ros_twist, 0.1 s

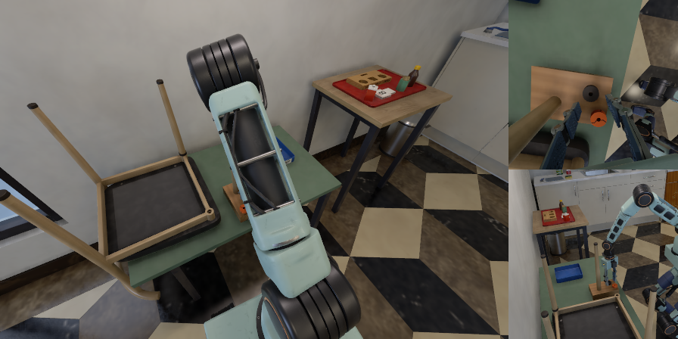R 472 -89 84, -1 0 -100, -87 -48 1, 56. Base. Camera -7 103 795, 63 -28 -72, -41 -91 0

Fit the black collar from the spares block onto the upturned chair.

twist: {linear: {x: 0.024, y: -0.033, z: -0.039}, angular: {x: 0.00, y: 0.00, z: 0.00}}
gripper: {position: 0.050}
cmd_vel: {linear: {x: 0.000, y: 0.000}, angular: {z: 0.00}}
